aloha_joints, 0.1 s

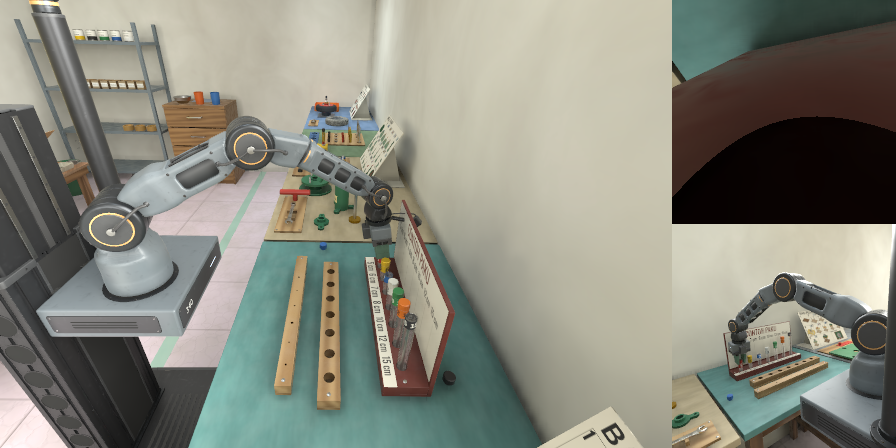R joints -16 57 65 -4 48 19, 657 158 867, 18 0 -98, -1 -100 0, 23. Torso joints 493. Base. Camera 496 -596 1388, 3 87 -50, 100 -2 2
[-0.274, 0.989, 1.139, -0.065, 0.844, 0.327, 0.25, 0.493, 0.000, 0.000, 0.000]

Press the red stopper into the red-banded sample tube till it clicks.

[-0.274, 1.019, 1.127, -0.066, 0.828, 0.329, 0.00, 0.493, 0.000, 0.000, 0.000]
